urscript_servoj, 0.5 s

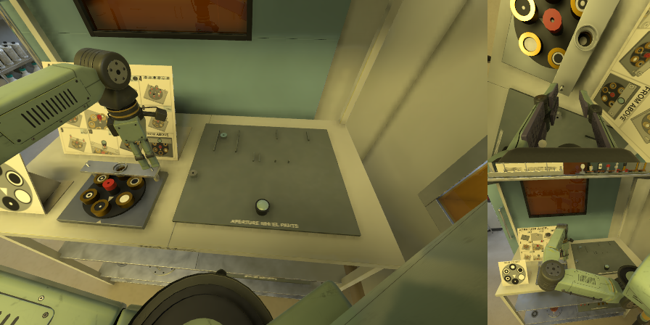R joints -57 110 83 104 69 91 50, 701 12 903, 0 0 -100, 99 -15 0, 37. Torso joints 581. Base. Camera 226 -38 1310, 59 -32 -74, -48 -88 0
servoj([-0.9914, 1.9187, 1.4469, 1.8230, 1.2059, 1.5948, 0.8643])
rq_move(177)
set_torso([0.581])
set_base([0.000, 0.000, 0.0000])

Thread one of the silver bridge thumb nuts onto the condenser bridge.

servoj([-0.9217, 1.9189, 1.4594, 1.9236, 1.2090, 1.5509, 0.3355])
